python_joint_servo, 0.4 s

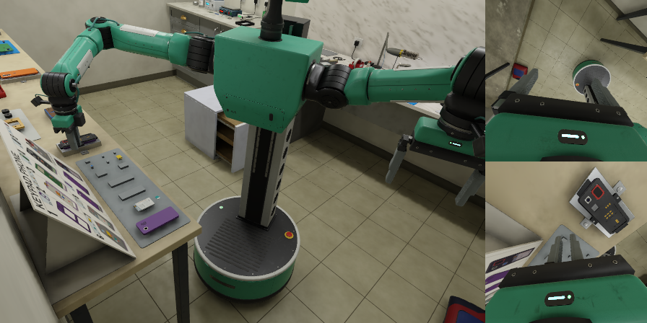R joints 109 79 -117 108 -89 80 -89, 499 -480 931, 0 1 -100, -89 -46 -1, 16. L joints 148 68 -131 95 111 -103 22, 512 497 1191, 0 0 -100, 0 -100 0, 110. Torso joints 618. Base. Camera 1050 346 1521, -75 -30 -58, -43 90 9
right.servo_j([1.902, 1.371, -2.047, 1.885, -1.549, 1.397, -1.551])
right.gripper.move(0.016)
left.servo_j([2.582, 1.182, -2.279, 1.657, 1.929, -1.794, 0.386])
left.gripper.move(0.110)
torso.move(0.618)
base.move(0.000, 0.000, 0.000)

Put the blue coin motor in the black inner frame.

right.servo_j([1.886, 1.260, -2.071, 1.911, -1.543, 1.345, -1.914])
